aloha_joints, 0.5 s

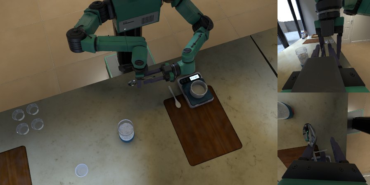R joints 113 41 -97 109 109 -94 -8, 452 -117 181, -1 -2 -100, -96 26 0, 48. L joints 55 36 -51 100 133 -45 -63, 477 -95 236, -2 -100 0, -100 2 -2, 28. Torso joints 670. Camera 1028 -318 1363, -40 14 -91, 33 94 0
[0.966, 0.623, -0.890, 1.744, 2.325, -0.783, -1.094, 0.35, 1.967, 0.713, -1.686, 1.894, 1.897, -1.636, -0.135, 0.60, 0.670]

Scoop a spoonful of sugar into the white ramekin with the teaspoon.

[0.967, 0.621, -0.892, 1.742, 2.324, -0.783, -1.091, 0.00, 1.967, 0.714, -1.686, 1.894, 1.898, -1.636, -0.135, 0.60, 0.670]
